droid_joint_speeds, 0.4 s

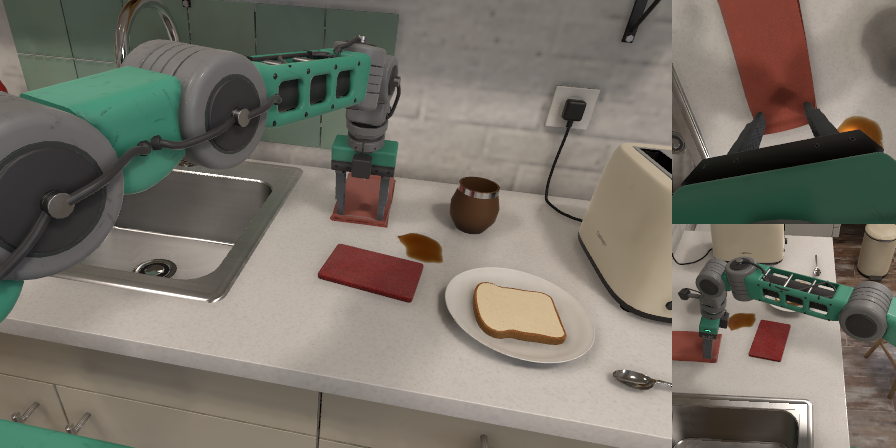R joints 21 58 13 29 -10 70 -11, 727 -228 19, 17 0 -98, -1 -100 0, 66. Torso joints 533. Camera -33 -292 418, 86 12 -50, 17 -98 6

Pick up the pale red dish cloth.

[0.00, -0.02, -0.02, 0.00, -0.02, 0.04, 0.02, 0.40, 0.000]
